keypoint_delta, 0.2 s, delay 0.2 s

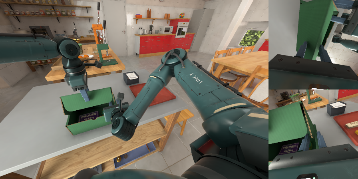R -107 340 347, -34 31 89, 93 1 36, 26. L -222 269 325, -2 100 6, 36 7 -93, 42. Base. Head -26 36. Camera 448, 0 59 81, 100 0 0

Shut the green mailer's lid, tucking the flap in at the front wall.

R510494464516502509518502502 L499503501498500505501500496 B500500500 E500500
